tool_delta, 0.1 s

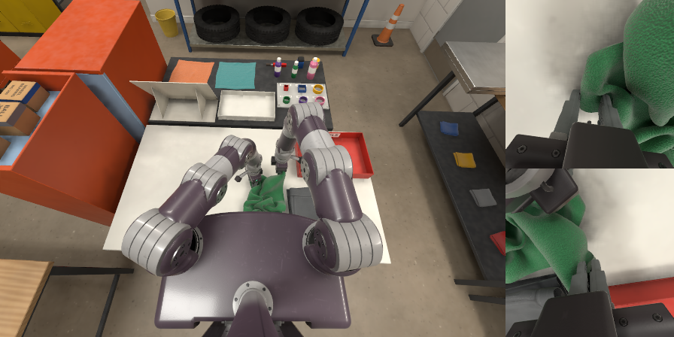R 131 918 458, 0 100 1, 0 -1 100, 7. L 0 1000 429, -1 100 -5, 42 -4 -91, 29. Base. Head 0 63. Camera 1017, 0 89 45, 100 0 0

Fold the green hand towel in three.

R500500500500500500499 L500504503501499500496
